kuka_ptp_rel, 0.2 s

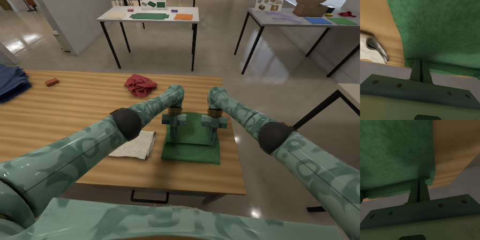R joints 61 5 -65 40 135 -147 -86, 425 -119 870, -67 1 -74, -1 -100 0, 3. L joints 63 -7 -62 24 126 -143 -95, 424 63 869, -67 0 -74, -1 -100 1, 4. Torso joints 393. Base. Camera 122 6 1422, 60 5 -80, 8 -100 0

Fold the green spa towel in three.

R: PTP_REL {A1 -0.11, A2 0.01, A3 0.14, A4 -0.09, A5 -0.13, A6 0.13, A7 -0.22}
R: GRIP(18.0)
L: PTP_REL {A1 -0.20, A2 0.55, A3 -0.11, A4 1.45, A5 0.13, A6 0.02, A7 0.86}
L: GRIP(13.7)
